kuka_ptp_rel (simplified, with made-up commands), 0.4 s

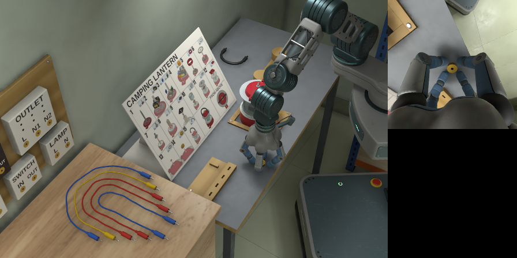R joints 45 -87 39 99 0 42 -30, 480 164 18, 0 0 -100, 30 95 0, 35, tips 0 -27 158, 27 0 158, 0 27 158, -26 0 158. Torso joints 574. Base. Camera 673 1286 1370, 1 -68 -73, -100 2 -3

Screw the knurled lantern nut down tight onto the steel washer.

GRIP(21.9)
SET_thumb({thumb_x 0.0, thumb_y 7.1, thumb_z 0.1})
SET_index({index_x -7.7, index_y 0.0, index_z -0.3})
SET_middle({middle_x 0.0, middle_y -7.7, middle_z -0.1})
SET_ring({ring_x 6.7, ring_y 0.0, ring_z 0.0})
